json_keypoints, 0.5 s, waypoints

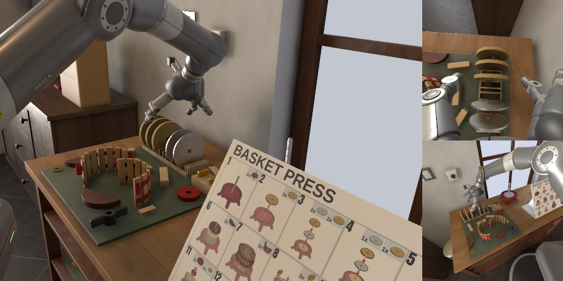R 524 591 951, -23 55 -80, 92 40 0, 126, tips 0 -75 176, 30 125 156, 0 74 179, -30 125 156. Base. Camera 345 -508 1316, 25 89 -38, 97 -26 3
{"arm": {"points": [551.8, 524.7, 1047.3, 457.0, 562.1, 950.9, 590.7, 619.7, 951.6], "thumb": [0.0, -75.4, 176.1], "index": [30.3, 125.3, 156.4], "middle": [0.0, 73.6, 178.7], "ring": [-30.3, 125.3, 156.4]}, "base": [0.0, 0.0, 0.000]}

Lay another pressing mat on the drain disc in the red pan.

{"arm": {"points": [549.2, 529.6, 1041.8, 452.2, 572.2, 949.7, 586.5, 628.6, 949.5], "thumb": [0.0, -76.0, 176.0], "index": [30.3, 126.1, 155.6], "middle": [0.0, 73.4, 178.7], "ring": [-30.3, 126.1, 155.6]}, "base": [0.0, 0.0, -0.001]}
